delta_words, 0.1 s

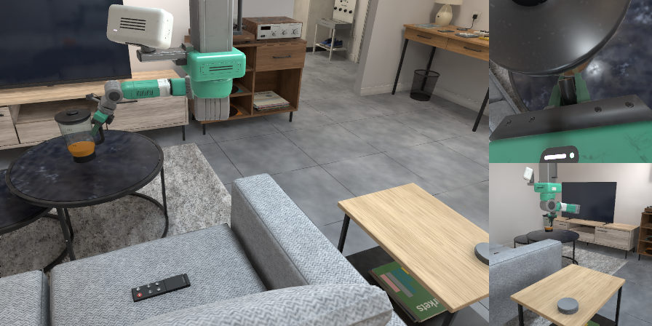R -637 723 1476, -50 86 3, 5 -1 100, 18. Base. Camera 1363, 2 50 86, 100 -4 0

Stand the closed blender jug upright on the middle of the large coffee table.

R left 3 down 19 away 41 cw 1 tipleft 1 close 18 B500500500
